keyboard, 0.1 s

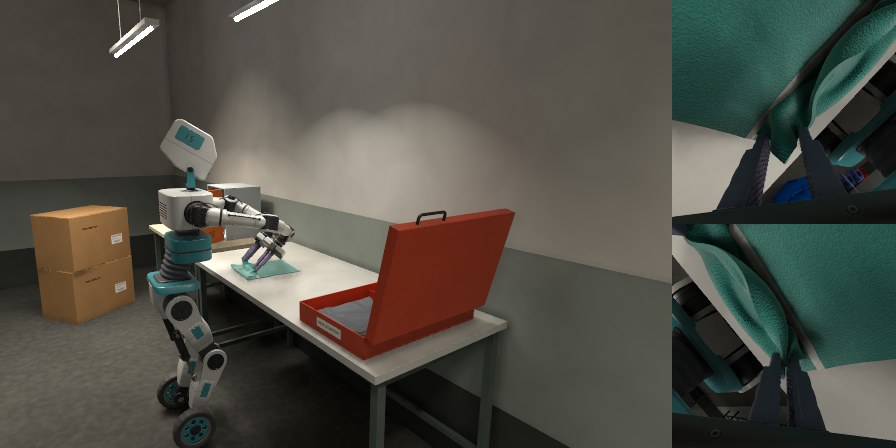R -419 662 2187, -63 70 -34, 78 54 -33, 8. L -514 663 2362, -63 70 -35, 0 -44 -90, 35. Base. Camera 1512, 0 19 98, 100 -1 0

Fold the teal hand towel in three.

R> d2 w1 l1 z40 L> d2 r1 w1 l1 z10
